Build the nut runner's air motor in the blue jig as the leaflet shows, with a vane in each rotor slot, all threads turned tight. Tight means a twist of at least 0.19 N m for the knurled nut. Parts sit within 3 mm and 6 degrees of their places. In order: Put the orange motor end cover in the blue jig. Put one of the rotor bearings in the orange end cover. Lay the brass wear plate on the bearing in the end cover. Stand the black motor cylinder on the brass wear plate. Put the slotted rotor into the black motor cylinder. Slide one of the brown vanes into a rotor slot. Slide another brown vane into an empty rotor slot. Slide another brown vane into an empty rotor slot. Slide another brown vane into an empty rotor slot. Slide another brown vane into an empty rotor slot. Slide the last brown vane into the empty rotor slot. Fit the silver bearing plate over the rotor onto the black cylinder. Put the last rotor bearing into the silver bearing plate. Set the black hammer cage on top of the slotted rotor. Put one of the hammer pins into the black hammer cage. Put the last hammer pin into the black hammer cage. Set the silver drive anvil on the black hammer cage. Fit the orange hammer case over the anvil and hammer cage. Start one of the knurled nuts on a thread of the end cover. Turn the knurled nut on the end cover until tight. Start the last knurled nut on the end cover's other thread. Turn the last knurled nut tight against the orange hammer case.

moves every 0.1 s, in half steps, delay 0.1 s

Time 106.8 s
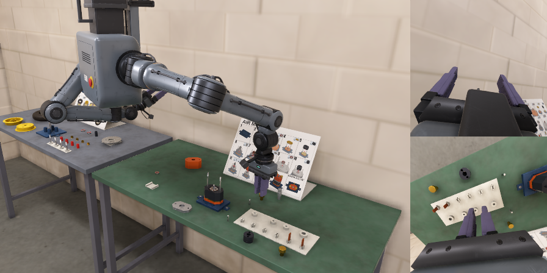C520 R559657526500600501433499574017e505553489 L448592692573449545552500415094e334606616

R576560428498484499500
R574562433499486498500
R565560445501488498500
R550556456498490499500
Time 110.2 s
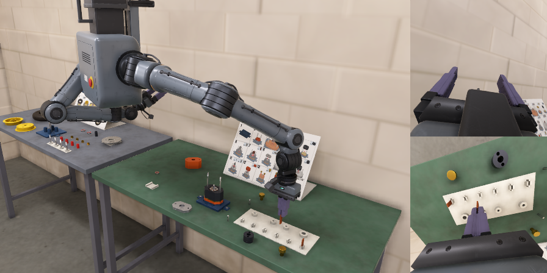C520 R574667516500600499427501568003e515559501 L448592692573449545552500415094e334606616

R430434580501516502500
R429438582500516500500
R425440583499516502500
R425446585501518502500
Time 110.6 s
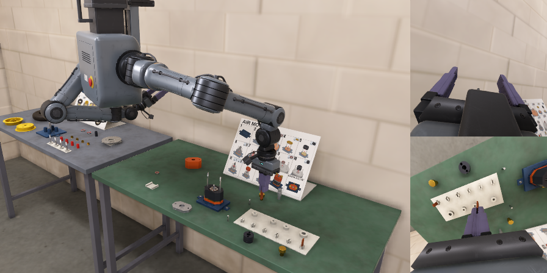C520 R558652533501600499435501576003e507553491 L448592692573449545552500415094e334605616

R424452587501518502500
R420460588501518502500
R419470592499520502500
R418490593499520502500e538498535
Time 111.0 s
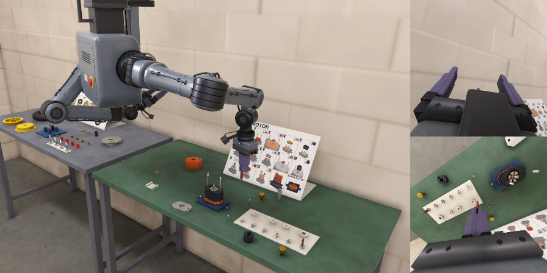C520 R543642549501600500444500583003e506551490 L448592692573449545552500415094e334605616

R421512590501518502500e543506547
R434542575501514502500
R447570558499512502500
R465584538502508501500
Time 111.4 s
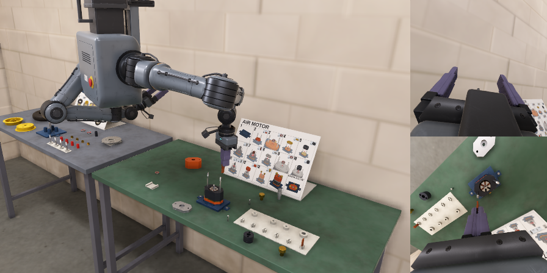C520 R524647569500600499457500590003e515554500 L448592692573449545552500415094e335605616

R481584522502504501500
R492564506
R498540501
R500518500
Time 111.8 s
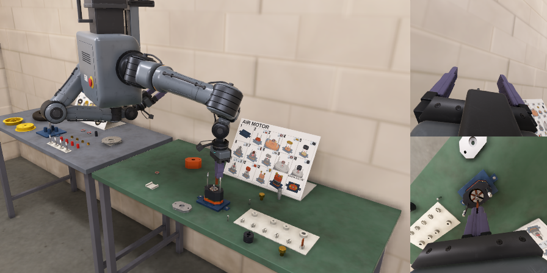C520 R520663573499600500460500592003e519561507 L448592692573449545552500415094e334605616

hold
hold
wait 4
R500502500
R500508500
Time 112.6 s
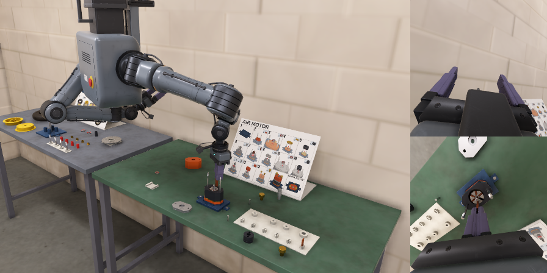C520 R520664573500600500460500592003e519562507 L448592692573449545552500415094e334605616

R500510500501500498500
R500510500
R501510498
R501510498
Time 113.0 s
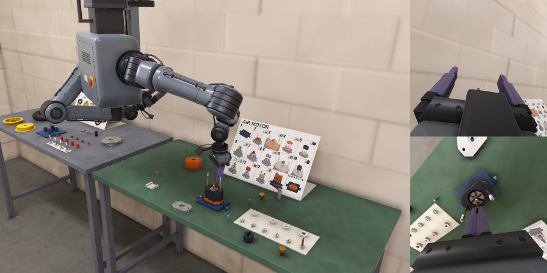C520 R520666573500600500460500592003e518563508 L448592692573449545552500415094e334605616

R500510500
R500510500
R500510500
R500510500e504498507
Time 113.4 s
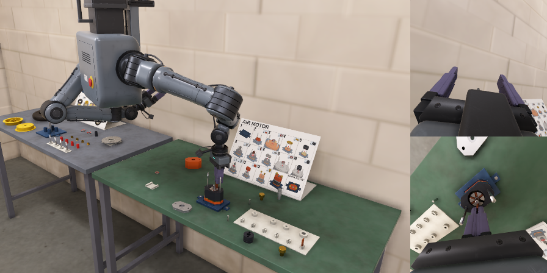C520 R520669573500600500460500592003e518564508 L448592692573449545552500415094e334605616

R500510500
R502510501
R500510500
R500510500
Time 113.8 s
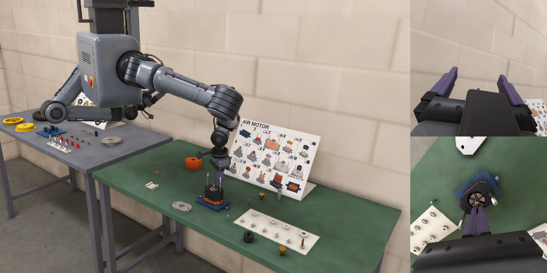C520 R520671573500600500460500592003e519564509 L448592692573449545552500415094e334605616

R500510500
R500510500
R500508500
R500508500
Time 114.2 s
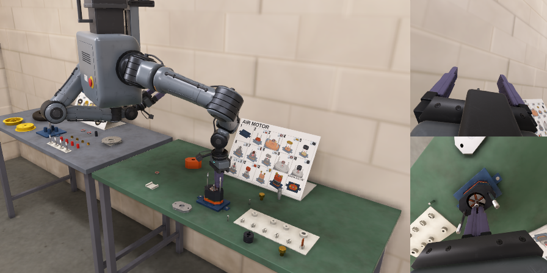C520 R520673573500600500460500592003e519565510 L448592692573449545552500415094e334605616

R500508500
hold
hold
hold
R500502500500502500510
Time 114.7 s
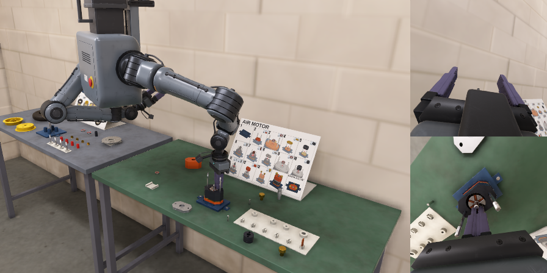C520 R520674573500600500460500592003e519566510 L448592692573449545552500415094e334605616

hold
hold
hold
hold
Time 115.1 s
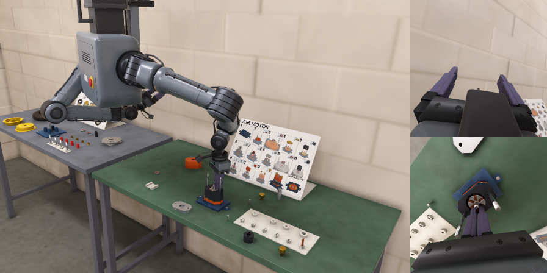C520 R520674573500600500461500592012e519566510 L448592692573449545552500415094e334605616

hold
hold
R499502502
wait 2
R499480502
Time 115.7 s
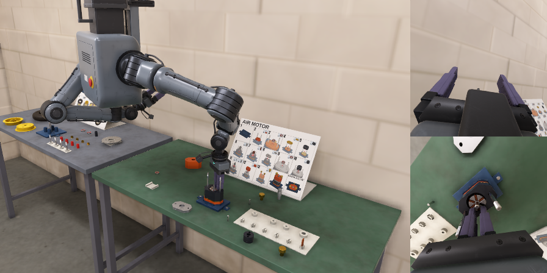C520 R520674573500600500461500592013e519566510 L448592692573449545552500415094e334605616

R499456502
R503432497500498500500
R507416491500498500503
R520416479500496500500
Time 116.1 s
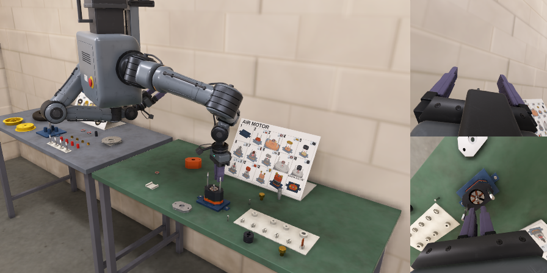C520 R520663573501600500460500592013e518562507 L448592692573449545552500415094e334606616

R536424460498494501500
R554444440498490501500
R571466424500486500500
R577486416500484500500
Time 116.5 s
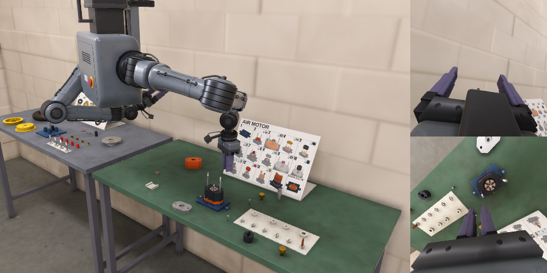C520 R528649565500600500455500590016e513555498 L448592692573449545552500415094e334605616

R580500414500484500500
R580512414500484500500
R580520414500484500500
R578526414498484499500
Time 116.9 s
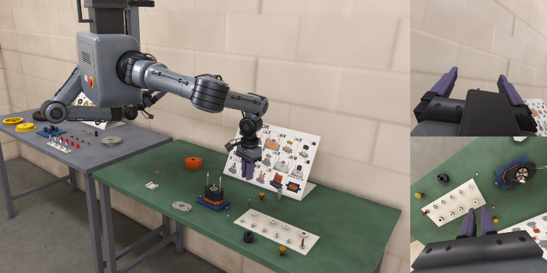C520 R548649544500600501443499583016e507553491 L448592692573449545552500415094e334605616

R577532416499486498500e509500507
R577536418501486498500
R577538418501484498500
R575544417498484499500
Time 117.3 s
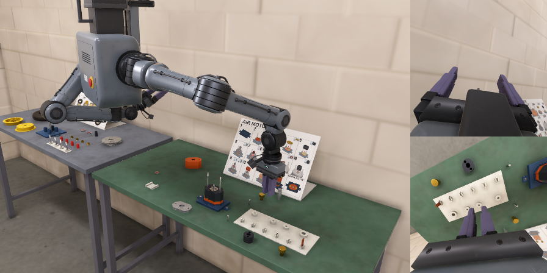C520 R566656526500600501434499576016e509554493 L448592692573449545552500415094e334606616

R574546421498486499500
R570548428499486498500
R562550432501488498500e548536575
R551548442500490500500e546544589
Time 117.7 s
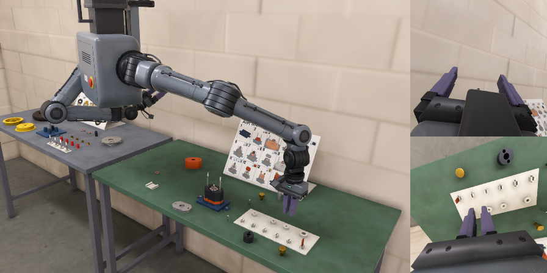C520 R582667509500600501427499568016e516560503 L448592692573449545552500415094e334606616

R546542455499492498500e537558591
R535540462499494498500e517578588
R525532476499496498500e503574565
R515524492498496499500
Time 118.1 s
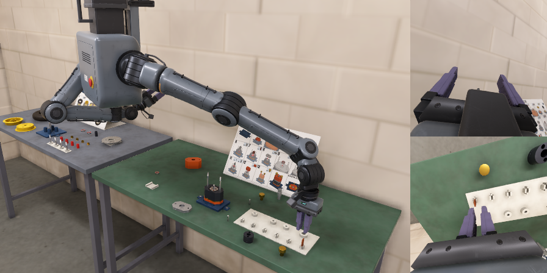C520 R591675499500600501423500564016e523573524 L448592692573449545552500415094e334606616

R507514498
hold
hold
hold
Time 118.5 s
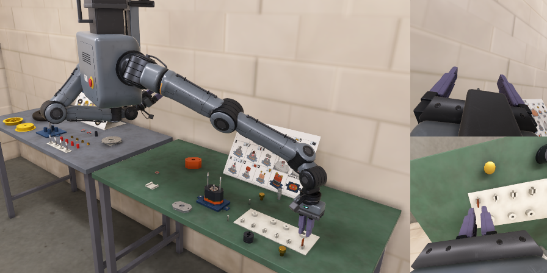C520 R593677499500600500422500563016e522580528 L448592692573449545552500415094e334606616

hold
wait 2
R500514500
R500526500500498500500
R498526499
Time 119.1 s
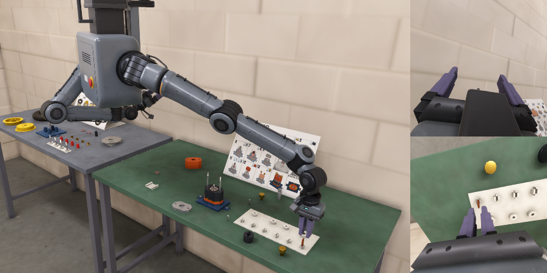C520 R593679499500600500422500562016e522581528 L448592692573449545552500415094e334606616

R500518500500500500485
R502510501
R502506501
R500504500e499496496
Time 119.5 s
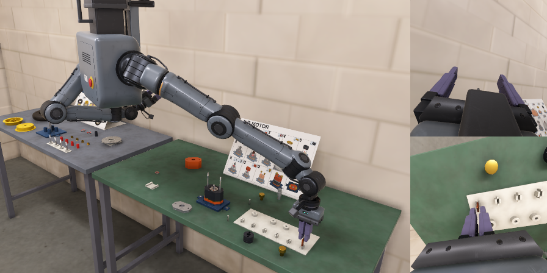C520 R593683499500600500422500562004e520585528 L448592692573449545552500415094e334606616

Re501494496
hold
hold
hold
R500484500
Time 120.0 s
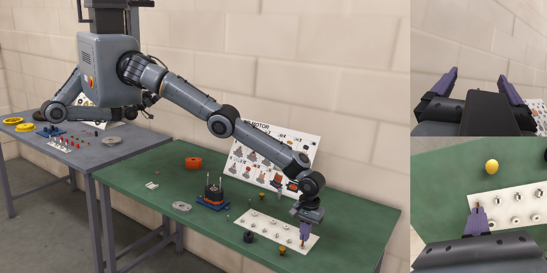C520 R593683499500600500422500562003e520585528 L448592692573449545552500415094e334606616

R496464501
R482454514500498500500
R463452535499494502500
R450448555499488504500
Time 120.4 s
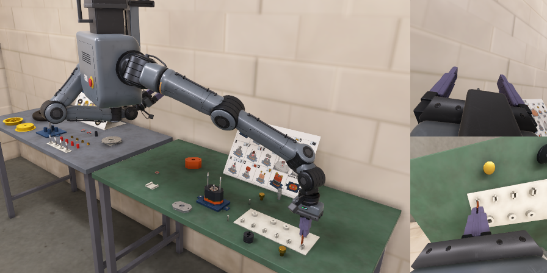C520 R591677500501600500422501562003e523573523 L448592692573449545552500415094e334606616

R446448560501486502500e463432411
R443448565501486502500e457456424
R432444572499484502500e455464431
R423442582500484500500e456464440
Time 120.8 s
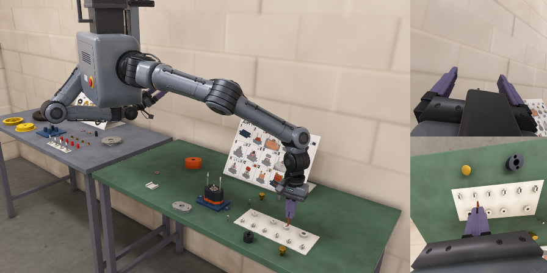C520 R580666512500600500416500555003e517557503 L448592692573449545552500415094e334606616

R420444586502484501500e461474452
R418450585501482502500e470482467
R416452585499482502500
R418454587499482502500
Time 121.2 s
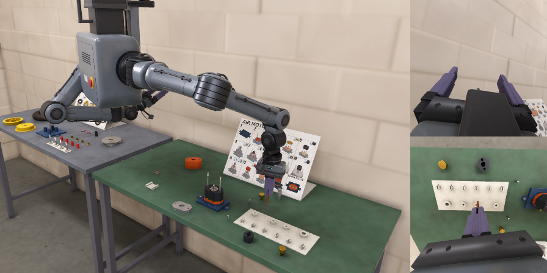C520 R564655527501600500411501545003e508551492 L448592692573449545552500415094e334606616

R417460589501482502500
R415464590501482502500
R412470592499482502500
R412480592499482502500
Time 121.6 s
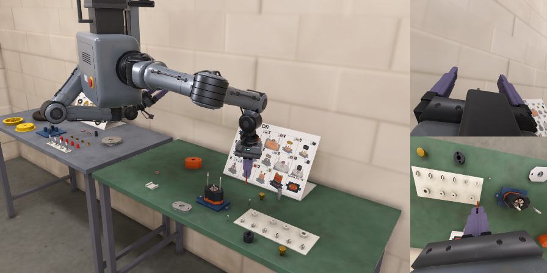C520 R543644548501600500405501531003e507550490 L448592692573449545552500415094e334606616

R412496592501482502500
R418516587502482501500e547502555
R430544574500484500500
R447566556500488500500
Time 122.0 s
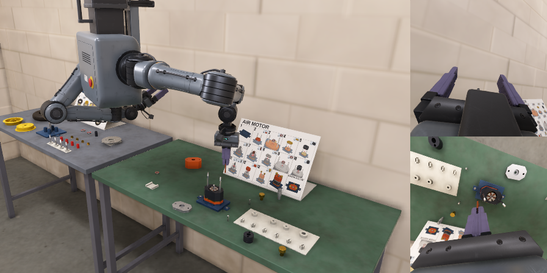C520 R526643565500600500402500519003e515550500 L448592692573449545552500415094e334606616

R466582534
R483578516502498501500
R495556505
R500532500
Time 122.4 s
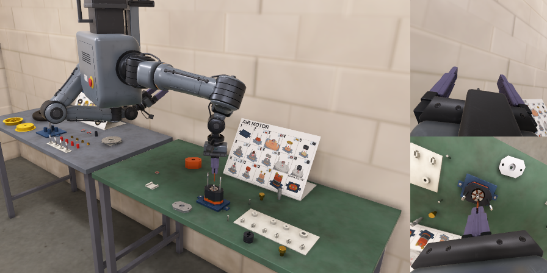C520 R515660576500600500401500511003e521557511 L448592692573449545552500415094e335606616

R502514501
hold
hold
hold
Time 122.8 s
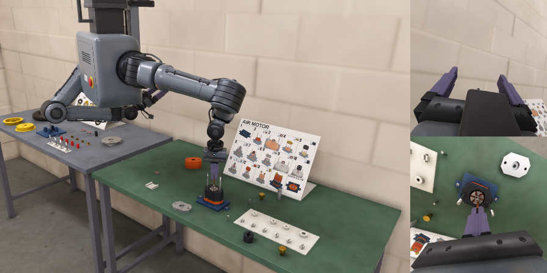C520 R515664576500600500401500511003e521559512 L448592692573449545552500415094e334606616

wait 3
R500502500
R500506500
R502510501
R502510501
R499510502
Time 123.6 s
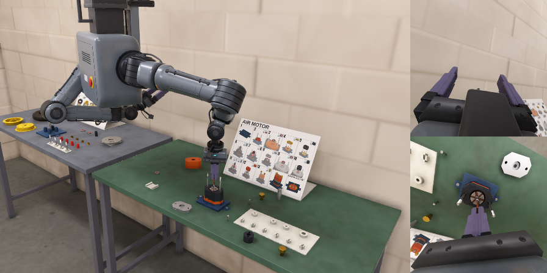C520 R515665576500600500401500511003e522560512 L448592692573449545552500415094e334606616

R498512501
R500512500
R500510500
R500510500
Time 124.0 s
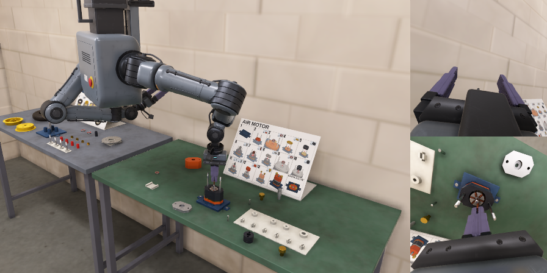C520 R515668576500600500401500511003e522561513 L448592692573449545552500415094e334606616

R500510500
R500510500
R500512500
R500512500
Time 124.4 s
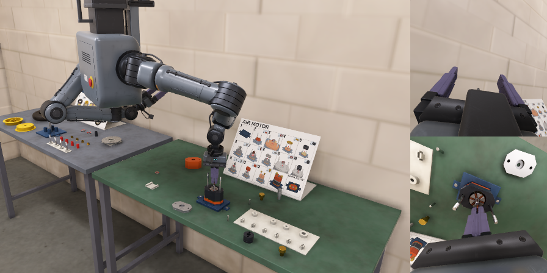C520 R515670576500600500401500511003e522562513 L448592692573449545552500415094e334606616

R500510500
R500510500
R500512500
R500510500
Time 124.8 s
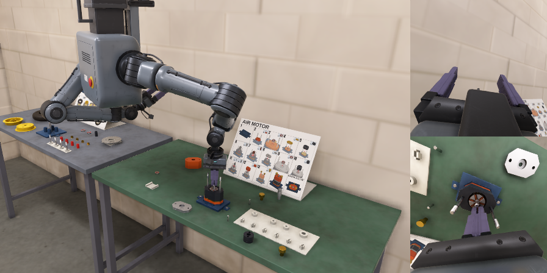C520 R515673576500600500401500511003e522563514 L448592692573449545552500415094e334606616

hold
hold
R500502500500498500510
hold
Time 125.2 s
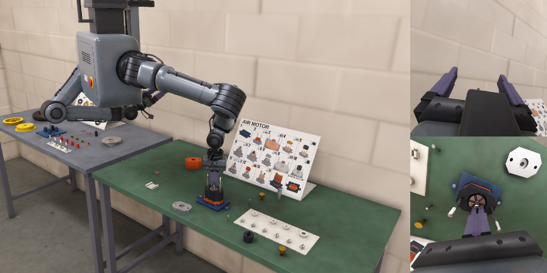C520 R515674576500600500401500511003e522564514 L448592692573449545552500415094e334606616

hold
hold
hold
hold
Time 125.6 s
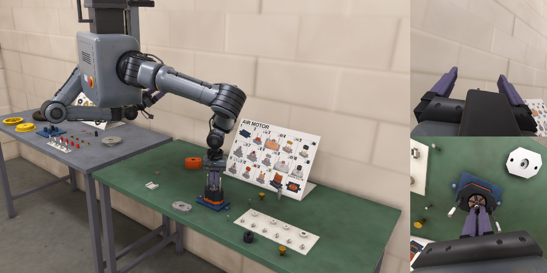C520 R515674576500600500401500510013e522564514 L448592692573449545552500415094e334606616

hold
hold
R501478498
R500454500
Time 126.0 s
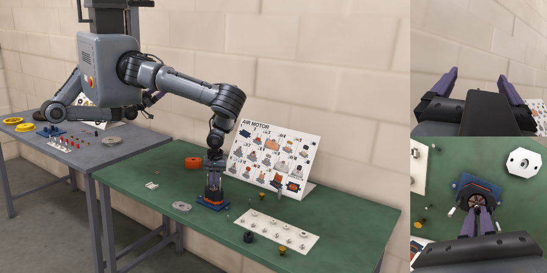C520 R515674576500600500401500510013e522564514 L448592692573449545552500415094e334606616

R500432500
R500422500
R494432498499496502500
R485450494498486501540
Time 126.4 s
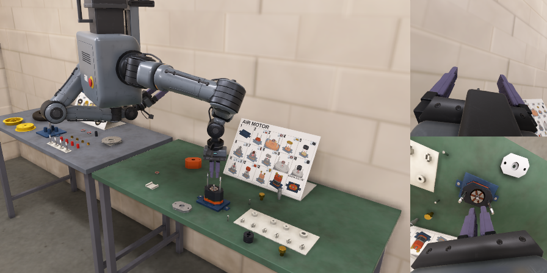C520 R515660576501600501401500510013e521558510 L448592692573449545552500415094e334606616

R463464485498466499540
R439476475500444500540
R420494465500426500540
R409512460499416502540e482504474
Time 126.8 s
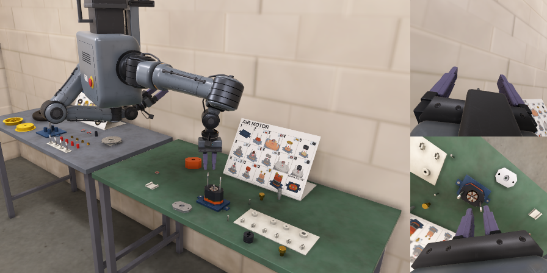C520 R509652573500600500400500491024e518555506 L448592692573449545552500415094e334606616

R409540460499414502526
R416566464500422500500
R433590473500440500500
R453604481500458500500
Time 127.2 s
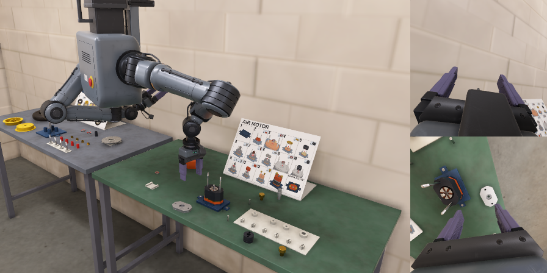C520 R488660563500600500429500430072e515560501 L448592692573449545552500415094e334605616

R475600487500474500500e501542513
R488588492502486501500
R497562497502494501500
R498536499
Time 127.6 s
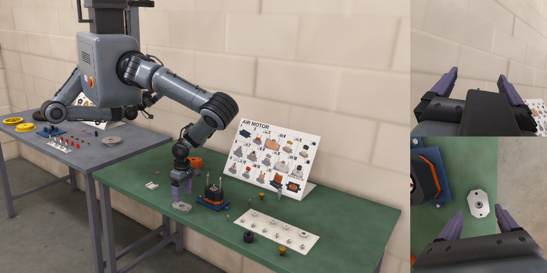C520 R481682560500600500447500415072e515570504 L448592692573449545552500415094e334606616

R500516500
hold
hold
hold
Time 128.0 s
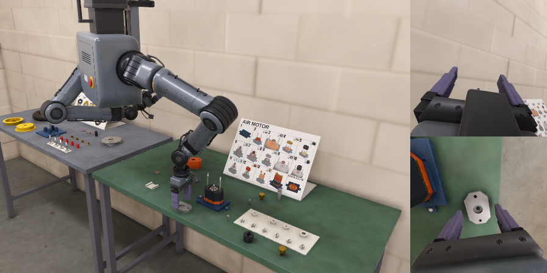C520 R481687560500600500447500415072e514572505 L448592692573449545552500415094e334606616

hold
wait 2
R501512502
R501524504501500498500
R501524504
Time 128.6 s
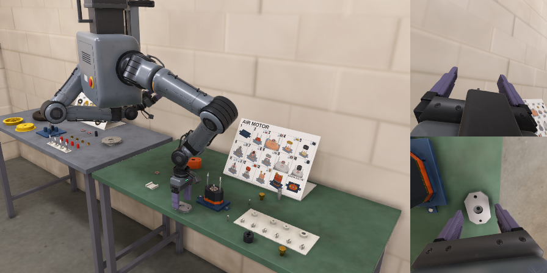C520 R481687560500600500447500415072e514573506 L448592692573449545552500415094e334606616

R500518500500500500460
R500510500500500500460
R500506500500500500460
R500504500500500500460
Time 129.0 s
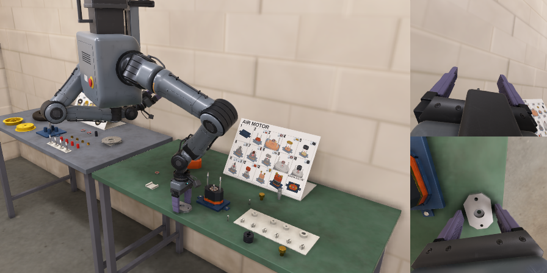C520 R481691560500600500447500415072e515575507 L448592692573449545552500415094e334606616

R500500500500500500460
R500500500500500500490
R500500500500500500490
R500500500500500500490
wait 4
R500480500
R502456501
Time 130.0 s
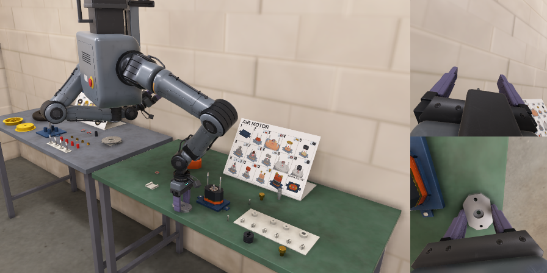C520 R481692560500600500447500415055e515576508 L448592692573449545552500415094e334606616

R506430500
R513410504e501454482
R525398507498502499500e506448485
R540396511498504499500e505448489
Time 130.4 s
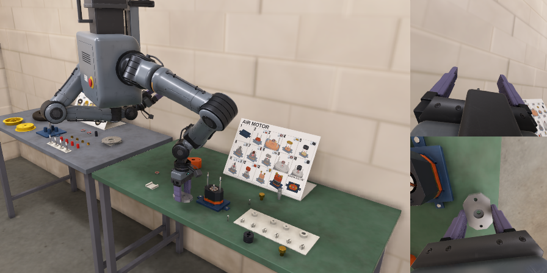C520 R482680561500600501447501415055e514568503 L448592692573449545552500415094e334606616

R558404516499506502500
R573416520499508502500
R589436525498510499500
R594458526498510499500
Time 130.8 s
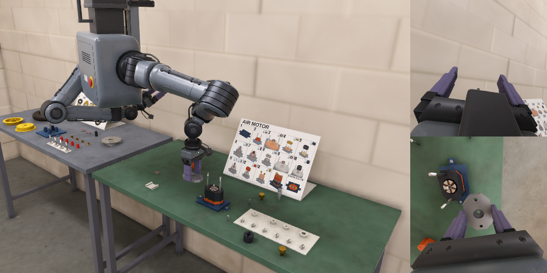C520 R492658564500600501445501417055e514557500 L448592692573449545552500415094e334606616

R584486525500508500500
R567508521500506500500
R540520513501504498500
R517522505501502498500
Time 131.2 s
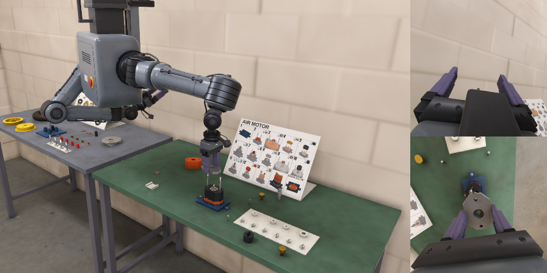C520 R512652570500600500439500421055e517555504 L448592692573449545552500415094e334606616

R504514499
hold
hold
hold
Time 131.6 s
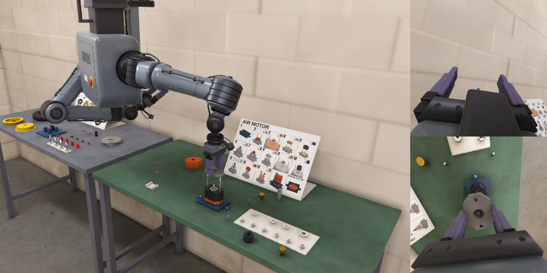C520 R515655571500600500438500421055e518556505 L448592692573449545552500415094e334606616

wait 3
R500502500
R501506498500502500500
R501510498e503494503
R501510498e503494503
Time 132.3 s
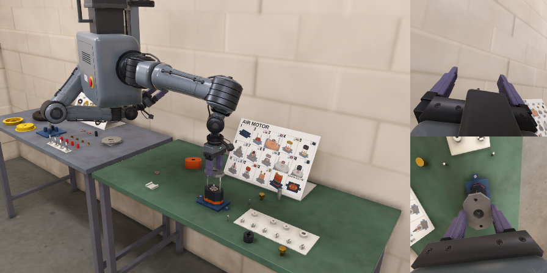C520 R515656571500600500438500422055e518556505 L448592692573449545552500415094e334606616

R502508501e501504504
R500510500
R500510500
R500510500500500500500
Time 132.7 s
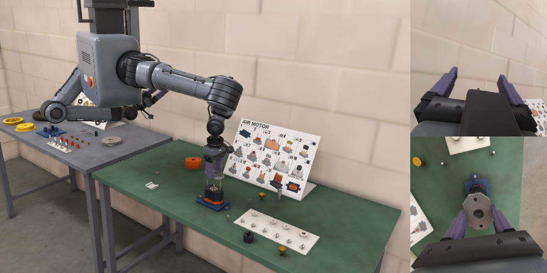C520 R515658571500600500437500422055e518556505 L448592692573449545552500415094e334606616

R500510500
R500510500
R500510500
R500510500
